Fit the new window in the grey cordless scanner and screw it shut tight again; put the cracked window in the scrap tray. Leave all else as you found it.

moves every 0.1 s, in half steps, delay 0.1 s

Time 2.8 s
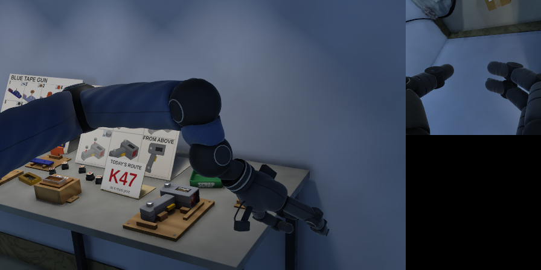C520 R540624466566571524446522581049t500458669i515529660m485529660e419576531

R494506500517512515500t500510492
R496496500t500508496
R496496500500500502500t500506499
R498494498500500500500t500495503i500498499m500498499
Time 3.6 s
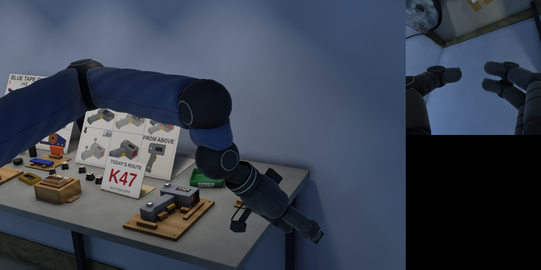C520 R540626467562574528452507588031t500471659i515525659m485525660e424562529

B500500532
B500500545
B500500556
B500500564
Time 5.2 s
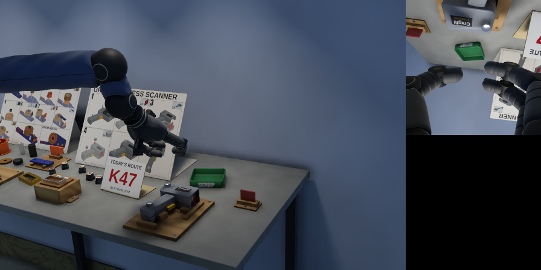C520 R465626579535574558411507545031t500472659i515525660m485526660e334562565

hold
hold
hold
R496502500480494507500e512454501
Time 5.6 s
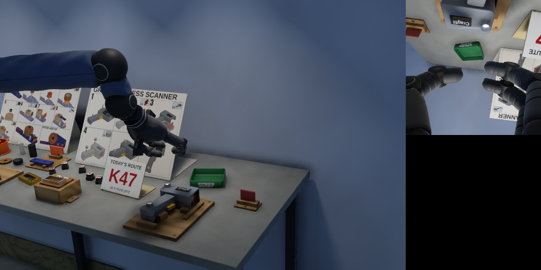C520 R465626579535574558411507545031t500472659i515525660m485526660e334562565

R496510504461490515500e524402498
R498510506453488519500e538386498
R496510506451486519500e548396495
R497510508449484521500e558400494
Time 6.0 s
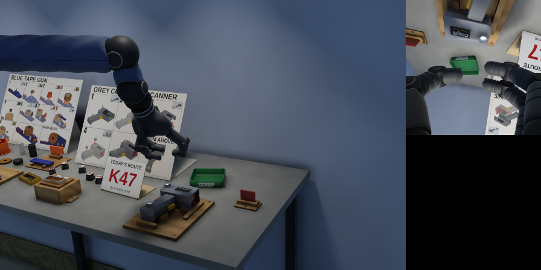C520 R465629579523589539407508536031t500472659i515525660m485526660e339545565

R495512508449484523500e572408493
R495510508454484525500e584418495
R497508508459484523500e590432494
R496504504475490514500e562460496
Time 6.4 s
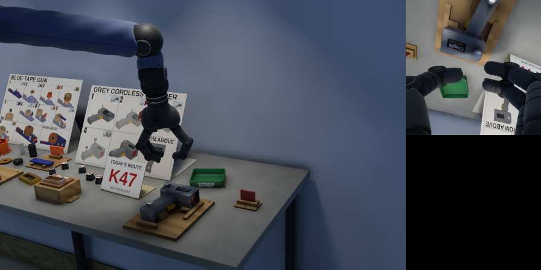C520 R464633581504600508403502522031t500472659i515525660m485526660e352525563

hold
R496494498498500500500
hold
hold
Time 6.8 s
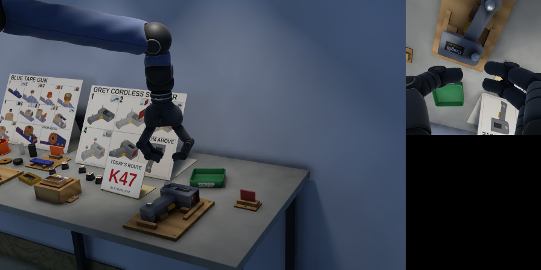C520 R463633581500600500402500519031t500472659i515525660m485526660e359519562

hold
hold
R496496496
R494494496
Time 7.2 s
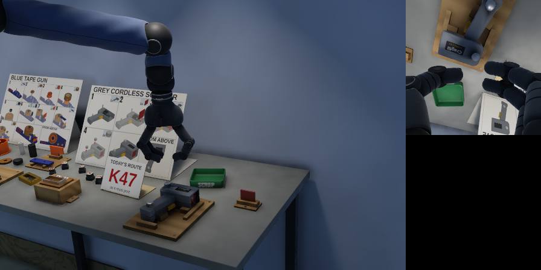C520 R464633581500600500402500519031t500472659i515525660m485526660e359519562

hold
hold
hold
R498510496500530500500e521468491
R496522494500560500500e525456486
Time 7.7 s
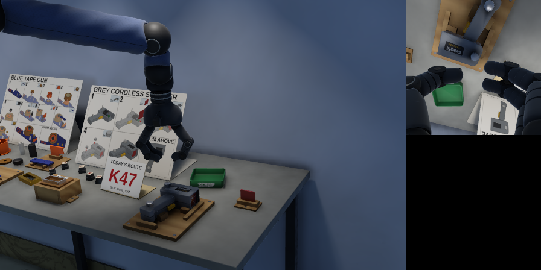C520 R463633581500600500402500519031t500472659i515525660m485526660e358519562

R494528494500582500500
R494536494500592500500
R494538494500596500500
R496538494500592498500
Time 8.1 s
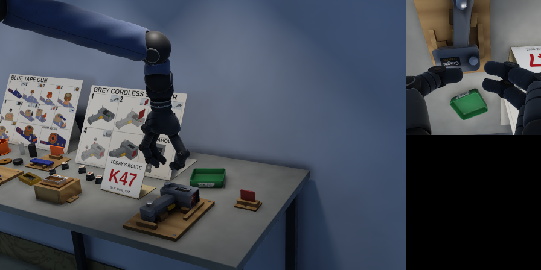C520 R462640580500600500426500568031t500472659i515525660m485526660e362513560

R496540496502578498500
R496542496502558498500
R498534496502532500500
R498526496
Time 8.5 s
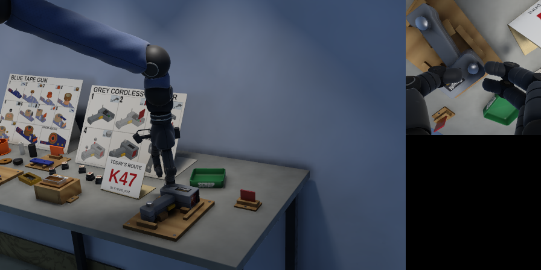C520 R462649580500600500475500597031t500472659i515525660m485526660e365513561

R500518498
R498514498
R498506498
hold
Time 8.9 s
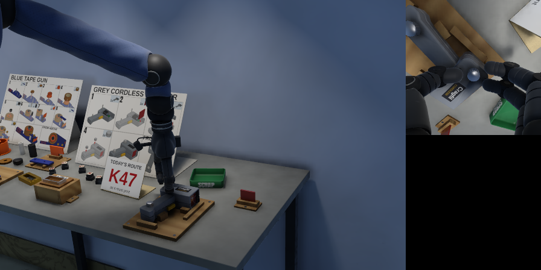C520 R462654580500600500479500598030t500473658i515525660m485526660e366516562

R498502498500500500500
Rm500500501
R498500498t500503501i500496501m500496501
R498498498t500504501
R498494498500498500500i500495500m500496500
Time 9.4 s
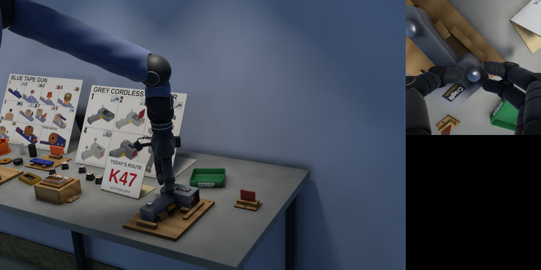C520 R462654580500600500480500598028t500474658i515524660m485524660e366516562

Rt500504500i500495499m500495500
R498494498t500503500i500494500m500495500
R498494498500498500500t500503500i500495500m500495500
Rt500503500i500495500m500495500
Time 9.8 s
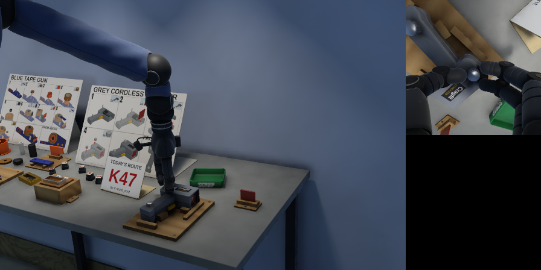C520 R462654580500600500479500598017t500478659i515518660m485518660e366516562

Rt500504500i500495500m500495500
R500496498500498500500t500504500i500495500m500495500
Rt500499499i500495500m500495500
Ri500495500m500501500
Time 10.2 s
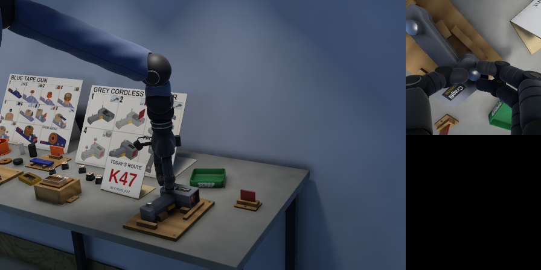C520 R462654580500600500477500597009t500482659i515513660m485513660e366516562

Rt500502498i500499499m500499499
R498496496500496498500t500507497i500498498m500497498
R498496496500486498500t500508497i500497497m500495498
R498496498500472500500t500505498i500497498m500496498
R500498498500442500500t500505498i500497498m500495497
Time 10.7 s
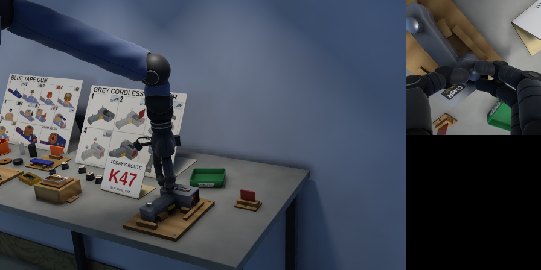C520 R462654580501600499473501596007t500483658i515510659m485513660e365517562

R500498498500414500500
R498498498500402500500i500496498m500494497
R498496498500400500500t500507497i500495498
R498496496498400500500i500495497m500493496
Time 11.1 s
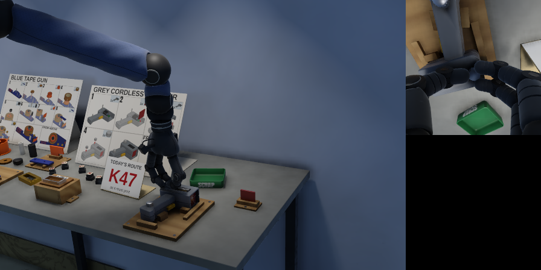C520 R462654580501600500427501568006t500483658i515511659m485513660e362523564

R500498496498402500500t500508496i500494497m500492496e499536510
R498498498500402500500i500493497m500491496
R500498498500402502500
R500498496500402500500
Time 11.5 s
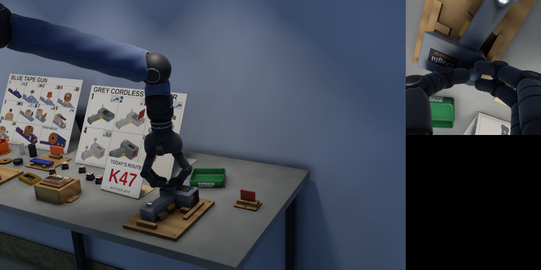C520 R462654580501600500400501502005t500484658i515510659m485513660e360529566

R500498496500402500500
R498498496500402500500
R498498498500402500500e501534508
R498500498498400500500
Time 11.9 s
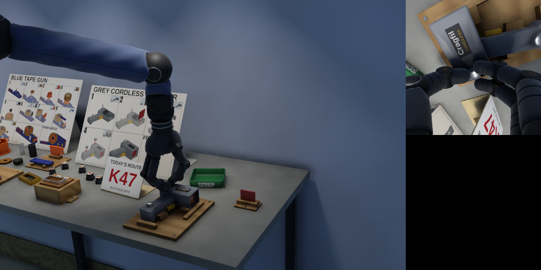C520 R462653580500600500424500435005t500484658i515509659m485513661e358537567

R500500496500402500500
R500498496500402500500e502532506
R500498496500404500500i500496498m500492495e504494500
R500500496500408500500e510488499
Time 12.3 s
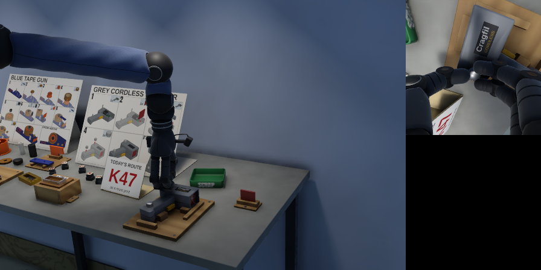C520 R462653580500600500486500401005t500483658i515509659m485512661e357543568

R500498496500410500500
R500498496500410500500
R500500496500410500500t500508497m500491495e504506502
R500498496500408500500e512486499
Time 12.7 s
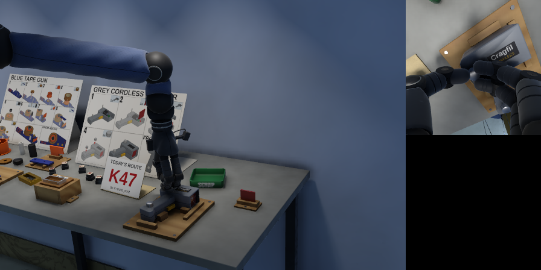C520 R462653580500600499551499414005t500483658i515509659m485512660e357543568

R500498496500410500500e508494499
R500498496500410500500
R500498496500410500500e502508502
R500500498500410500500e510494501
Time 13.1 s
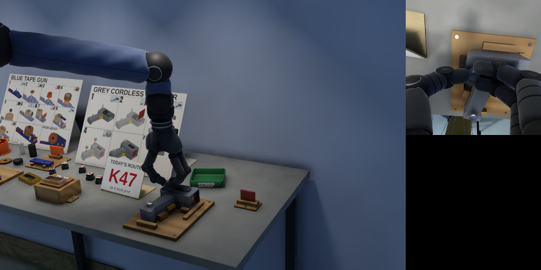C520 R462653580500600499593500464005t500483658i515509659m485512660e357542568

R500500498500406500500e506500502
R500500498500404500500
R500500498500406500500e504520504
R500500498500408500500e510490499
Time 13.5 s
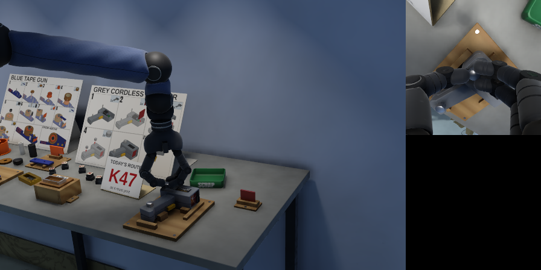C520 R462653580501600499595500531005t500483658i515509659m485512660e357542568

R500500498500408502500i500497499m500491493
R500500498500404502500e504516504
R500500498500418500500
R498498498500454500500
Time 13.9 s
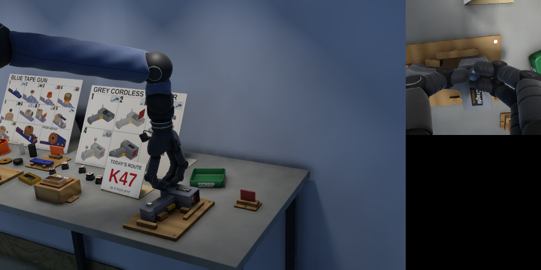C520 R462653580500600499553500584005t500483658i515509659m485512660e357542568

hold
R500500498500498500500
hold
hold
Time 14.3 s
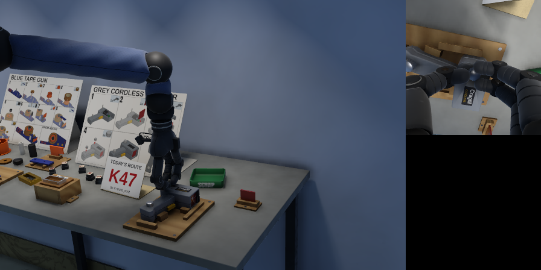C520 R462653580500600499535500594005t500484658i515509659m485512660e356544568

R498498498t500507497i500497500m500491494
Rt500503499i500499500m500495498e506490500
R498496496500504500500t500499500i500500499m500501500e508476497
R498494496500510500500t500498500i500502500m500502500e514472497
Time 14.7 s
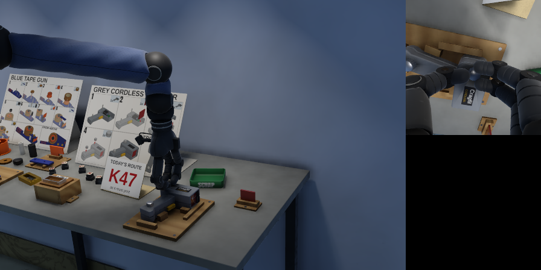C520 R462653580501600499535500594005t500483658i515509660m485513660e356543568

R498494498500520500500t500497500i500503500m500503500e516474497
R498492498500550500500t500496500i500504500m500504500
R498492498502580498500t500491501i500512500m500510499e514472495
R498494498502596498500t500494500i500514500m500508499e516472495
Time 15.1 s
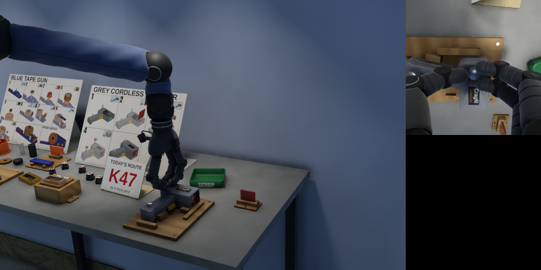C520 R462653579500600499558501582012t500480658i515513659m485516660e358536567

R498494498500602500500t500497500i500510500m500506500
R498498498500602500500i500504501e518472495
R500496498500600498500i500500501
R498496498500602498500
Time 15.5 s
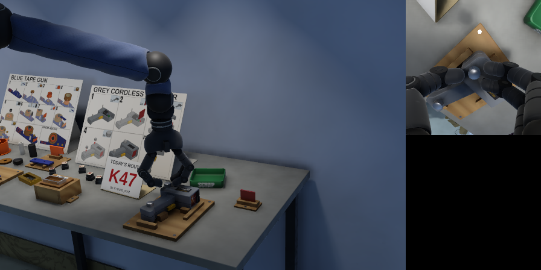C520 R462653580500600499598500521026t500475658i515524660m485523660e360529565

R498496498502602498500i500499500e520470493
R498496498502600498500
R498496498500594500500
R498496498500592500500e514494499
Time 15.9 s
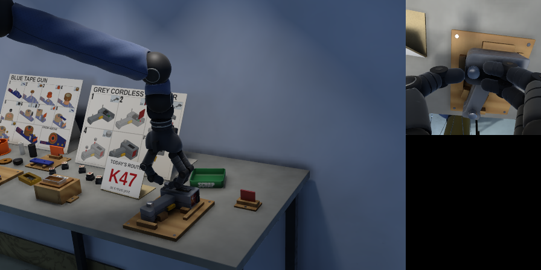C520 R462653580500600499587499450026t500475658i515524660m485523660e363521563

R500496498500594498500
R498496498500598498500
R496496498500602498500e525466488
R498496496502602498500
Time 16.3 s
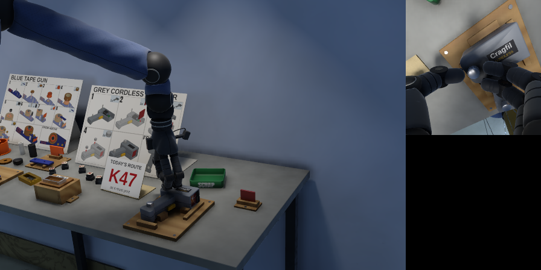C520 R462653580500600499533499406026t500475658i515523660m485523660e365517562

R500496498502600498500
R498496498500600500500
R498496500500602500500e535466488
R498496498500602498500
